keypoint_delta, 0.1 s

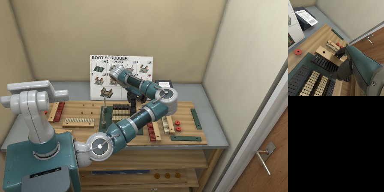R 13 825 937, 0 100 -3, 100 0 8, 55, tips 16 11 124, 24 81 125, 6 81 125, -10 43 56, -22 41 51. Base. Camera 996, 5 64 77, 100 -7 0

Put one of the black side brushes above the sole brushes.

R501524500514500502485500500t501522497i499489499m500489497r500500500l500500501 B500500500
